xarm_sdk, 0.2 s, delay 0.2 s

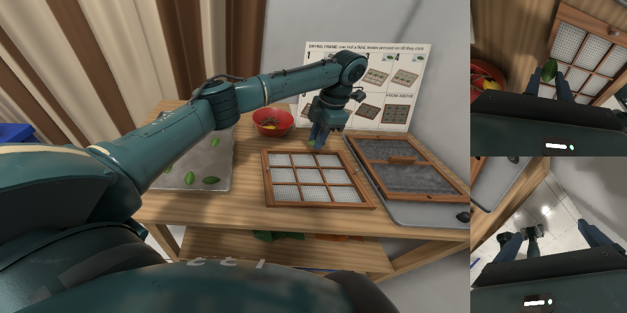R 418 -360 129, 0 0 -100, 0 -100 0, 110. L 584 58 69, -1 1 -100, -81 -59 0, 28. Base. Head 32 44. Camera 99 44 409, 61 38 -70, 53 -85 0
right.set_servo_cartesian([418.2, -359.6, 129.3, 179.9, 0.0, -0.1])
right.set_gripper_position(850)
left.set_servo_cartesian([584.4, 58.3, 68.6, -180.0, 0.6, -54.1])
left.set_gripper_position(220)
base.move(0.0, 0.0, 0.0)
head.move(31.9, 44.0)

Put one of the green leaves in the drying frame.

right.set_servo_cartesian([418.3, -359.7, 129.3, 180.0, 0.0, -0.1])
left.set_servo_cartesian([588.8, 7.0, 50.9, -179.7, 0.1, -58.7])
left.set_gripper_position(187)
base.move(0.0, -0.1, 0.0)
head.move(31.8, 44.0)
